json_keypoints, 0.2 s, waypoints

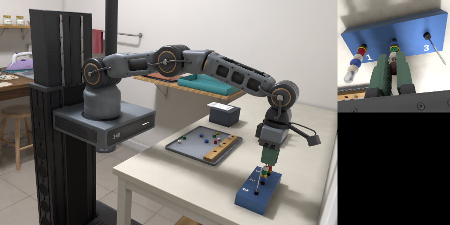R 697 20 118, -1 0 -100, -1 -100 0, 11. Base. Camera 829 -760 477, -50 81 -32, 84 54 8
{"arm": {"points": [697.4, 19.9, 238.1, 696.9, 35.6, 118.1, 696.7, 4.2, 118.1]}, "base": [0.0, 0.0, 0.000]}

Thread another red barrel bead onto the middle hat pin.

{"arm": {"points": [697.8, 20.0, 229.0, 697.1, 39.7, 109.0, 697.2, 0.3, 109.0]}}
